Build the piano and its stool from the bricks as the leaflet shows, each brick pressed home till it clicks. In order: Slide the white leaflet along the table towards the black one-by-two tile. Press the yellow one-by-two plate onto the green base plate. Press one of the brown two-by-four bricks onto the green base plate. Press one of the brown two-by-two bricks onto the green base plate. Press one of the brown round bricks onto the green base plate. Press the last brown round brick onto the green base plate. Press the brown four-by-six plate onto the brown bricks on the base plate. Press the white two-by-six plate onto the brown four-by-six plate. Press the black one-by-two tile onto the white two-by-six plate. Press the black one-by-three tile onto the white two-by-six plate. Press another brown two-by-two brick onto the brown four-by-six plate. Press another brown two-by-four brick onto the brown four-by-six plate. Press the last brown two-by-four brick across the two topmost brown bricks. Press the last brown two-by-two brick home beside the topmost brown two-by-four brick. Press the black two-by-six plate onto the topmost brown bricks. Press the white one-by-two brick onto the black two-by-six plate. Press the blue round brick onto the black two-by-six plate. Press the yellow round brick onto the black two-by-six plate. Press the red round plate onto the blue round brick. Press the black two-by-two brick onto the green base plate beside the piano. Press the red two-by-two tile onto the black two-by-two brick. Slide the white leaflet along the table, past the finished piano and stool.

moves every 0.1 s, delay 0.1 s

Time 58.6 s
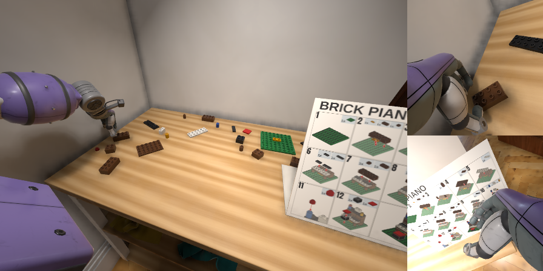C535 R618531262425556535564548559037t515521624i524573625m506572625r490540566e609535174 L406590386500600500541500409025t516481606i517425607m506457574r490460566e391522295 E535535

hold
hold
hold
L504506503
L507513506
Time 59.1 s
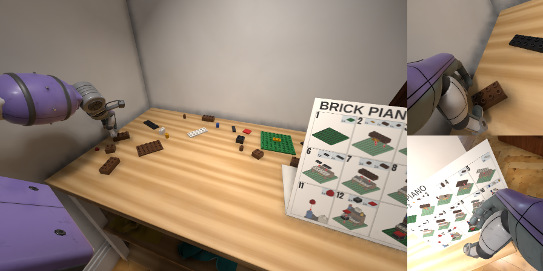C535 R618531262425556535564548559037t515521624i524573625m506572625r490540566e609535174 L406590386500600500542500409025t516481606i517425607m506457574r490460566e391522295 E535535

L506514505500501500500
L503511503
L501507500
hold
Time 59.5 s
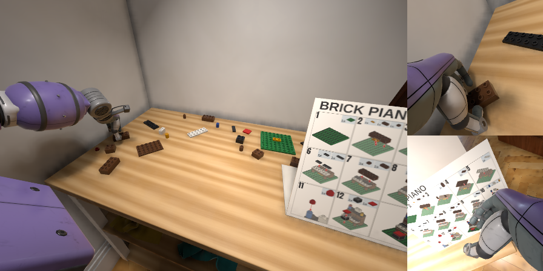C535 R618531262425556535564548559037t515521624i524573625m506572625r490540566e609535174 L409596388500600500541500409025t516481606i517425607m506457574r490460566e393526297 E535535

hold
hold
Lt500496500i500505500
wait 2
Lt501498500i501504500
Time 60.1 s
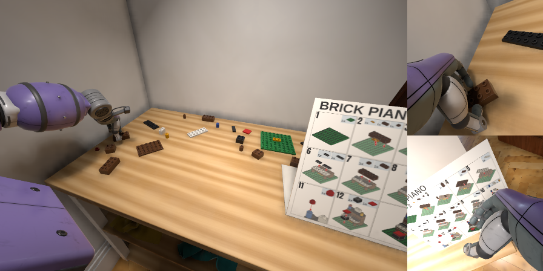C535 R618531262425556535564548559037t515521624i524573625m506572625r490540566e609535174 L408596388500600500541500409022t516480606i517428607m506457574r490460566e393527297 E535535

Li501504500
Lt501498500i501504500
Lt500496500i500504500
Lt500499500i499500500
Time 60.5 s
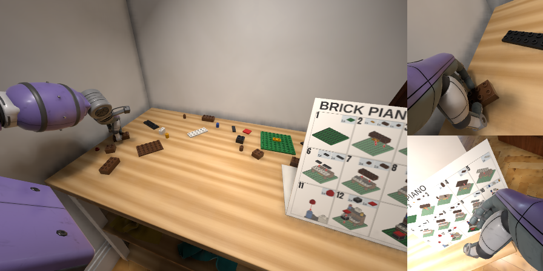C535 R618531262425556535564548559037t515521624i524573625m506572625r490540566e609535174 L408596388500600500541500409016t517476606i518434607m506457574r490460566e393527297 E535535

Lt500497499i500503499m500500499
Lt500494498i501507497m500500497r500500497
Lt501491497i502509496
Lm500500497r500500497
